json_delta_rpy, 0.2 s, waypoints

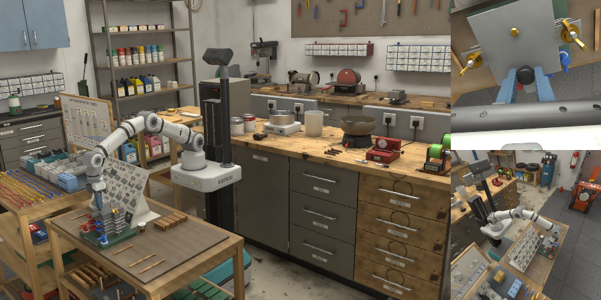R 740 101 181, -1 0 -100, 21 98 -1, 24. Base. Camera 1620 1737 954, -70 -65 -29, -67 74 -5

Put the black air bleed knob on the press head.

{"arm": {"position": {"x": 0.4, "y": 0.3, "z": -4.6}, "grip": 0.00}, "base": {"forward": -0.1, "left": 0.0, "turn_left": 0.0}}
